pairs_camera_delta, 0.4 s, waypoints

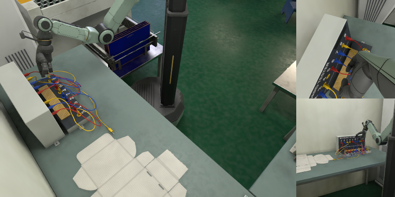R -541 -117 1108, 24 97 -11, -50 22 84, 13, tips 22 34 129, 23 79 131, 8 52 89, -13 49 80. Base. Camera 1761, 0 -63 -78

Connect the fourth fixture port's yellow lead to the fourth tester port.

position x=+122 y=+46 z=-51 rotation rx=-0.8 ry=-27.1 rz=-6.9 thumb thumb_x=+0 thumb_y=+0 thumb_z=+0 index index_x=+0 index_y=+0 index_z=+0 middle middle_x=+0 middle_y=+0 middle_z=+0 ring ring_x=+0 ring_y=+0 ring_z=+0 | base forward=+0 left=+0 turn_left=+0.0
